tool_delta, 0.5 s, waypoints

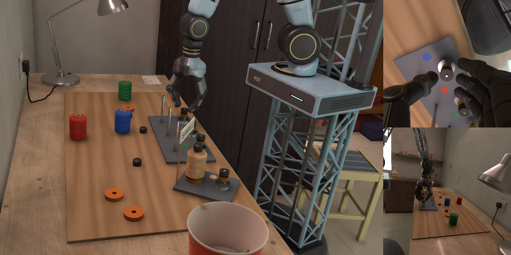R 34 524 1378, 0 100 0, 98 0 -19, 31, tips 0 -28 176, 30 26 178, 0 26 178, -30 25 178. Camera 623, 4 41 91, 99 -11 0

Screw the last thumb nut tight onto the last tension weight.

R499499517500500469490t500506500i500495500m500497500r500494500
